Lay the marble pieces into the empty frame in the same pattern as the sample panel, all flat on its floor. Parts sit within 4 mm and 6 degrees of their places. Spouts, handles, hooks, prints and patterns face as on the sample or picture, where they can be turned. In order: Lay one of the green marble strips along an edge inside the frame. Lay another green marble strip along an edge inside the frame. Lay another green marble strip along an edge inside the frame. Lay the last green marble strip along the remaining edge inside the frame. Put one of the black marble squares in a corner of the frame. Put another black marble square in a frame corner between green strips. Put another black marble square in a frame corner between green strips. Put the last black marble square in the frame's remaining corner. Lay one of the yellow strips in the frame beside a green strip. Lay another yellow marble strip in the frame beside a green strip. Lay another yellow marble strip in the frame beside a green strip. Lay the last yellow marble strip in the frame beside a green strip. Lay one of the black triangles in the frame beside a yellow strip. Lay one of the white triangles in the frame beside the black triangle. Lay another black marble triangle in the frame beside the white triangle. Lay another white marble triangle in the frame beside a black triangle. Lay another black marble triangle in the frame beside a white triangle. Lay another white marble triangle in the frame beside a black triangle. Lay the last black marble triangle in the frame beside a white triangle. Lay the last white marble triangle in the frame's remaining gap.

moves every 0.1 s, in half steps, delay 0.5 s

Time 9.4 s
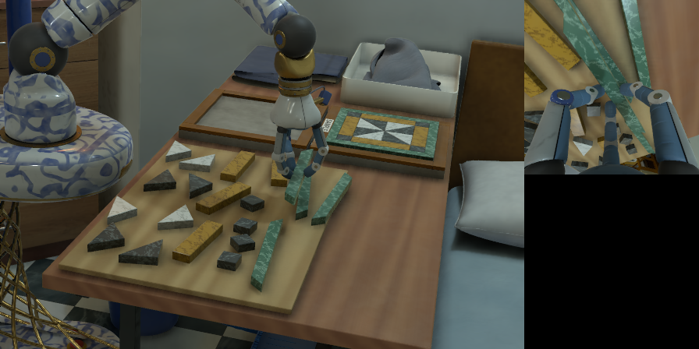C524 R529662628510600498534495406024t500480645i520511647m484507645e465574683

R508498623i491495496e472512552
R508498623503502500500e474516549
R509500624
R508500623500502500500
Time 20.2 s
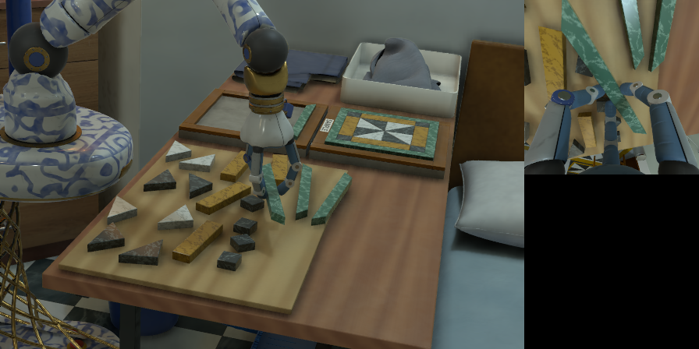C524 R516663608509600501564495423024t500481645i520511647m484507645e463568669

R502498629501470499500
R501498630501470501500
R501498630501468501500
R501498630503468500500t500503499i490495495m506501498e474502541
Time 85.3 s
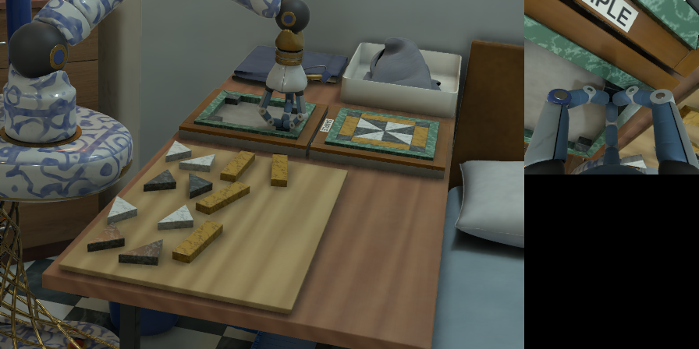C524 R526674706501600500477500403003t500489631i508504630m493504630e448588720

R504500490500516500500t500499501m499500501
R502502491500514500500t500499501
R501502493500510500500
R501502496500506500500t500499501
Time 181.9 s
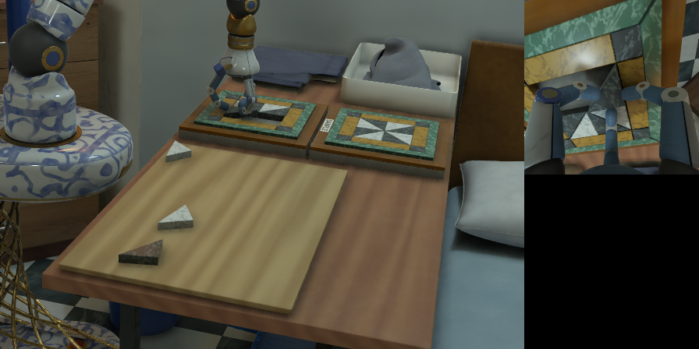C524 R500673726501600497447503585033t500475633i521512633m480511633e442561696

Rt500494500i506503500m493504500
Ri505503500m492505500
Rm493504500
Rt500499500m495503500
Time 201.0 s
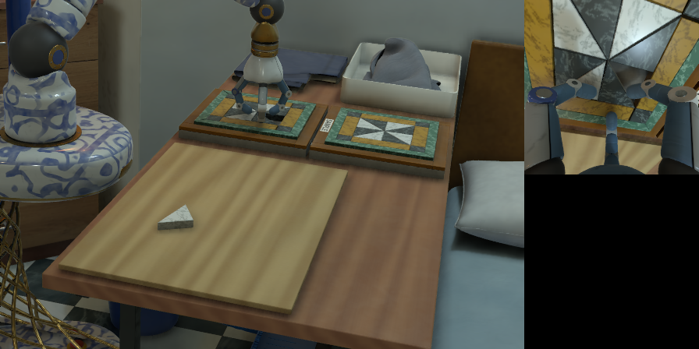C524 R513670713502600503588500452047t500469632i527515633m473516633e441567707

R464500373
R464500373497500503500
R464498373
R465500374e506486454
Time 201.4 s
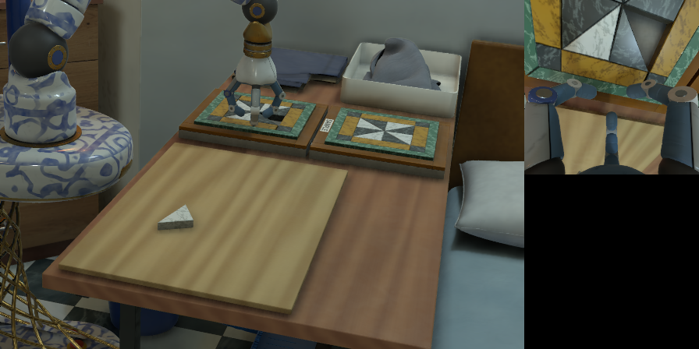C524 R507667693502600503588500452047t500469632i527515633m473516633e438560698

R465500374497500500500e510492456
R465500374e513494453
R465500374
R465500374
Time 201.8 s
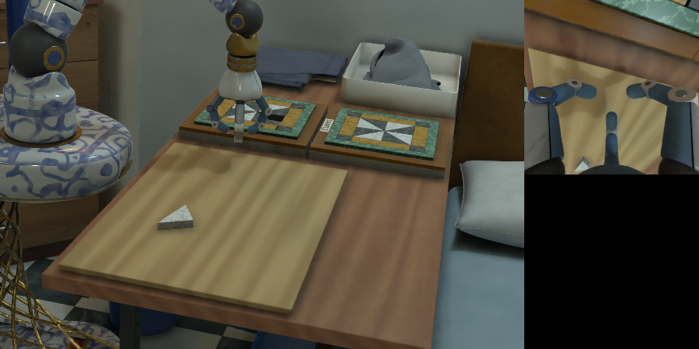C524 R499667665501600503588500452047t500469632i527515633m473516633e439554685

R465500374496500502500
R465500374
R467504376e534518447
R468510383
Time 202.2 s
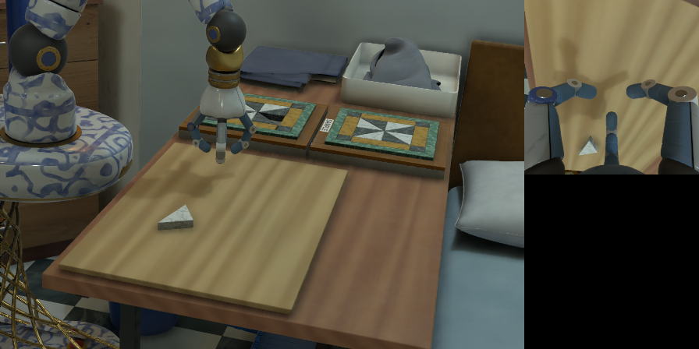C524 R492668637501600502588500453047t500469632i527515633m473516633e441552674

R472518402
R479522425497498500500
R489518455
R496512480
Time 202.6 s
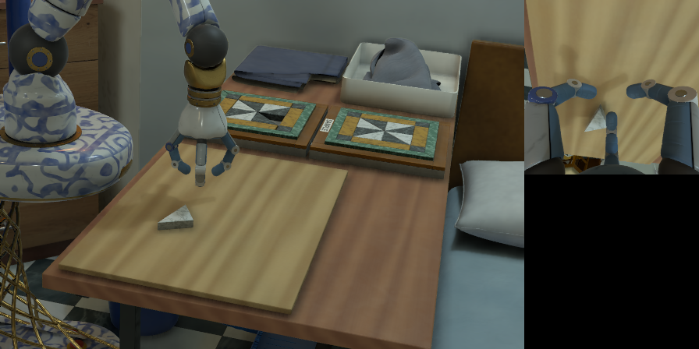C524 R484668610501600501588500453047t500469632i527515633m473516633e447555662

R498506493
R499502499
hold
hold
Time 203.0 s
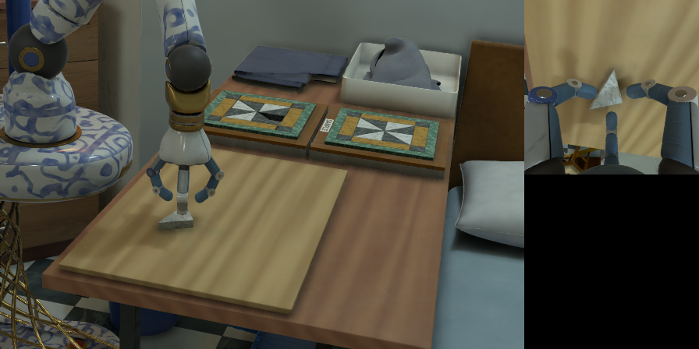C524 R479672593500600501589500454047t500469632i527515633m473516633e453559651

hold
R501508501
R500516503
R499516501
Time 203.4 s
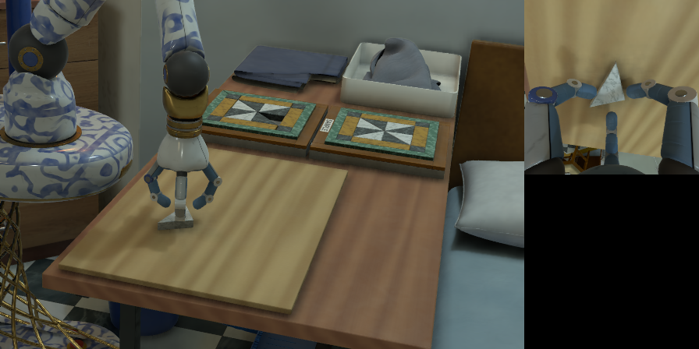C524 R479673592500600500589500453047t500469632i527515633m473516633e453560651

R499512499t500502501i497499500m503498500
Rt500507501i492496500m508496500
R500502500t500511501i489494500m511494500
Rt500511500m509495500
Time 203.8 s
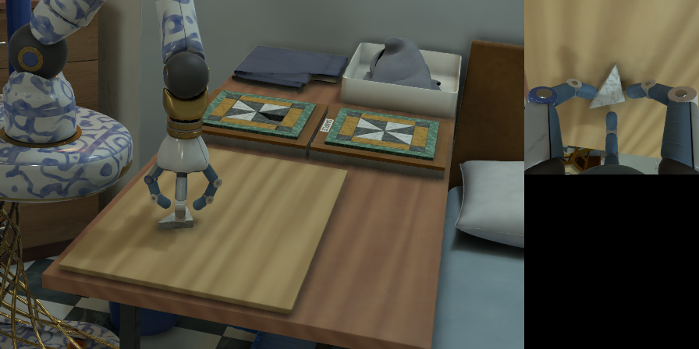C524 R479674592500600500589500454047t500469632i527515633m473516633e454560650

Rt500501498i498499498m502499498
Rt500502497i496497496m504497496
Ri496497495m504497495
R500496500
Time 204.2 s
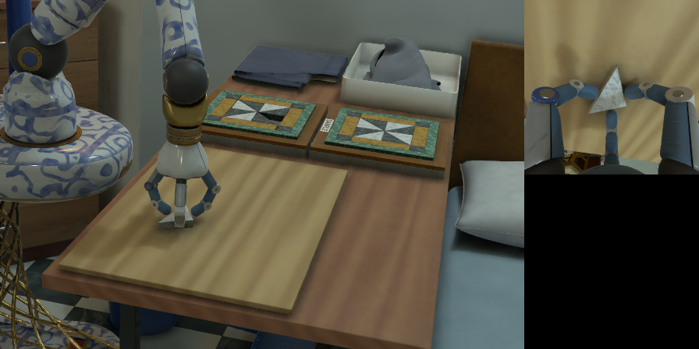C524 R479676592500600500588500453034t500475633i521512633m479513633e455561649

R500490500i495497497m505497497
R501480501t500504498i494497497m505497497
R502470504
R505458518500496500500
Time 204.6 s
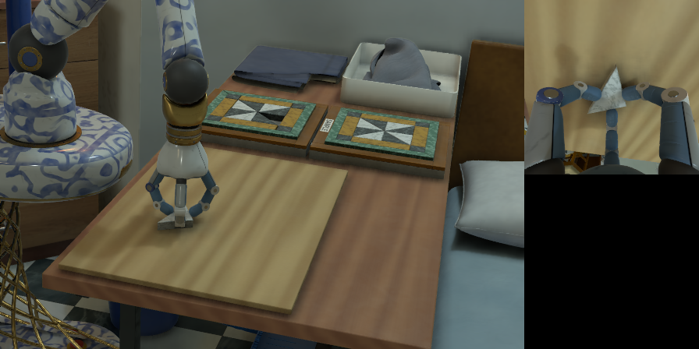C524 R479677592500600500588500453033t500476632i521512633m479512633e455561649

R512454538500492500500e475478537
R522464565500484500500
R533480592500478500500
R537492609501474501500
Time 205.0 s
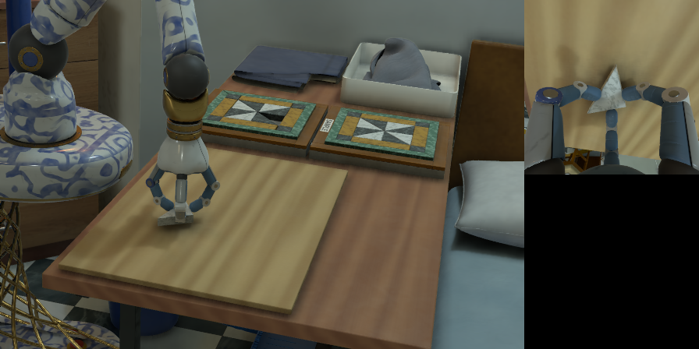C524 R479672592500600500588500453033t500475633i521512632m479512632e453559651

R539498616501472501500
R540500620500472500500
R539498621500472500500e481496548
R539498621501472501500
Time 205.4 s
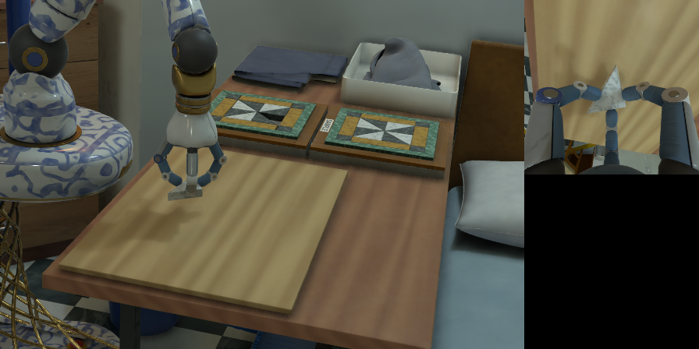C524 R484665606501600500593499464033t500475633i521512632m479512632e446554660

R540498620503472500500
R542500618501472499500
R542500618500472500500
R540500620501472501500e505516545
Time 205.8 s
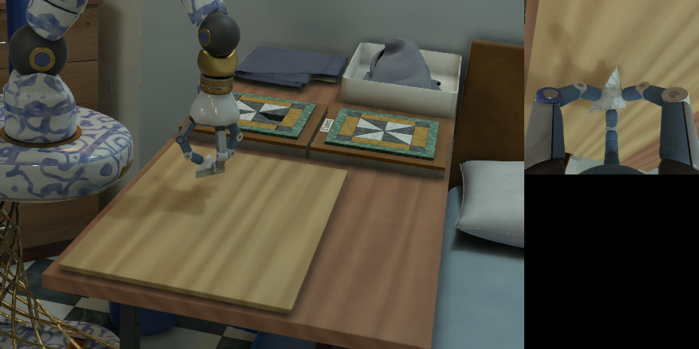C524 R491665629500600499598500482033t500475633i521512632m479512632e441552668

R540498620503472500500e507518546
R540498620501472499500e511520545
R542498618501472499500e515524543
R542500618503472500500e518530543
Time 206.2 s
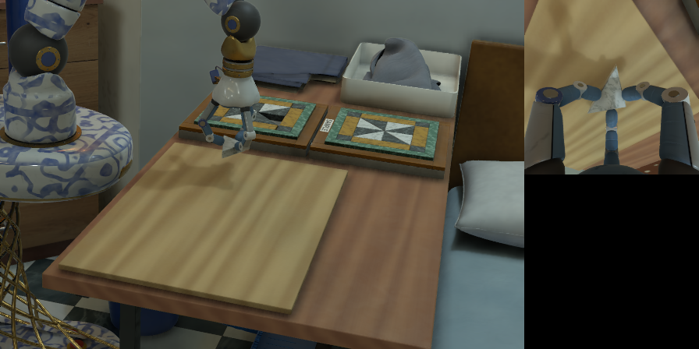C524 R500665655500600499600500503033t500475633i521512632m479512632e439552677

R542500618503472500500
R540500614501472499500
R538500607501474499500
R530502586501480499500
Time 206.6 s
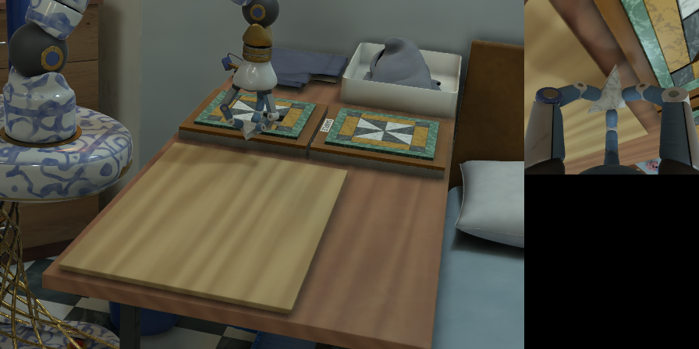C524 R510665685500600499596501527033t500475633i521512632m479512632e442558690

R522506560501486499500
R513512530501492499500
R505514510
R501512501
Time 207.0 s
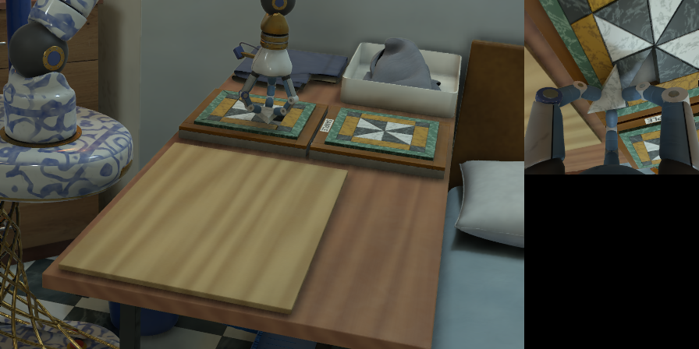C524 R519665711499600499589501546033t500475633i521512632m479512632e447566699

R500508500
hold
hold
hold
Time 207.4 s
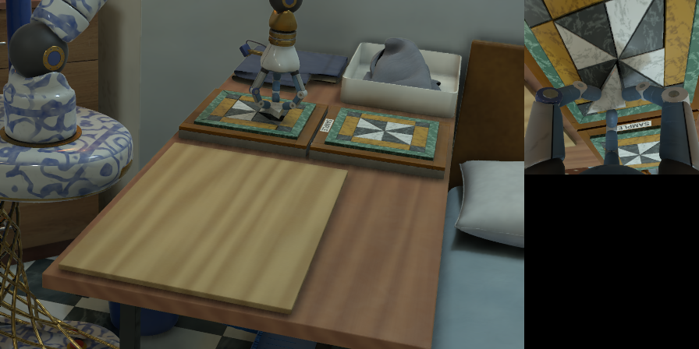C524 R522668719500600499585500552033t500475633i521512632m479512632e450571703

hold
R500500500
hold
hold
hold
